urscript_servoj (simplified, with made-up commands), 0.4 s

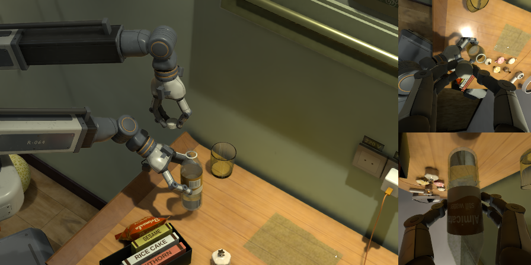R joints 3 69 17 -64 -42 -8, 593 -349 144, 55 -64 -54, 73 68 -6, 52, tips 0 -36 145, 12 34 146, -12 33 146. L joints -39 102 237 6 -94 163, 562 -278 332, 5 -18 -98, 54 -82 17, 23, tips 0 21 145, 12 -20 146, -12 -18 146. Torso joints 690. Camera -59 -1327 1537, 39 58 -71, 86 -51 6
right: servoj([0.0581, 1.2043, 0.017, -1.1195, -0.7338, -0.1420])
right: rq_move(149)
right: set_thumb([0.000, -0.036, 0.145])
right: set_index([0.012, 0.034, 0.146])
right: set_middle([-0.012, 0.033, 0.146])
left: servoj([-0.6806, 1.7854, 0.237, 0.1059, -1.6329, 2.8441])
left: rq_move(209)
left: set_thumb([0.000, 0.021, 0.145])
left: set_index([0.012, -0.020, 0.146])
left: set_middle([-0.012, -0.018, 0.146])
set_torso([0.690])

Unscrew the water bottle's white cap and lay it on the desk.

right: servoj([0.3549, 1.3301, 0.018, -0.3995, -0.4555, -1.0847])
right: rq_move(179)
right: set_thumb([0.000, -0.023, 0.142])
right: set_index([0.012, 0.023, 0.145])
right: set_middle([-0.012, 0.023, 0.145])
left: servoj([-0.6795, 1.7993, 0.238, 0.1005, -1.6488, 2.8256])
left: rq_move(240)
left: set_thumb([0.000, 0.003, 0.138])
left: set_index([0.012, -0.004, 0.140])
left: set_middle([-0.012, -0.006, 0.142])
